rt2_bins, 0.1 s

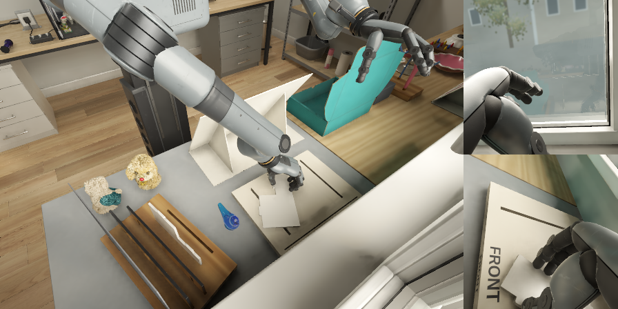R 515 92 38, 1 0 -100, 63 78 1, 40, tips 16 17 124, 26 72 124, 6 74 125, -14 68 121. L 616 256 394, 52 -48 -71, -86 -24 -46, 96, tips 17 13 122, 29 -106 123, 6 -107 125, -18 -107 121. Base. Camera 755 -336 665, -51 45 -73, 66 75 0

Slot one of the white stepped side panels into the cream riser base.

0 127 128 128 128 128 130 188 128 128 128 128 128 128 128 128 128 128 128 128 128 128 128 128 128 128 0 128 128 128 128 128 128 128 128 128 128 128 128 128 128 128
